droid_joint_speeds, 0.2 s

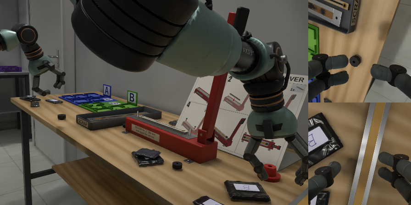R joints -6 50 90 37 -70 83, 445 -558 84, 24 -22 -95, 14 -96 25, 50, tips 0 -34 146, 12 33 147, -12 33 147. L joints -14 12 128 6 -85 7, 431 279 146, 46 5 -88, -89 1 -46, 26, tips 0 22 130, 12 -21 130, -12 -21 131. Torso joints 821. Base. Camera -123 -678 324, 76 62 -19, 64 -77 4

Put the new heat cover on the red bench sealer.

[0.57, -0.16, -0.81, 0.27, -0.27, -0.18, 0.54, 0.000, -0.009, 0.000, 0.000, 0.009, 0.000, 0.000, 0.009, 0.000, 0.00, 0.00, 0.00, 0.00, 0.00, 0.00, 0.79, 0.000, 0.000, 0.000, 0.000, 0.000, 0.000, 0.000, 0.000, 0.000, 0.000, 0.000, 0.000, 0.00]
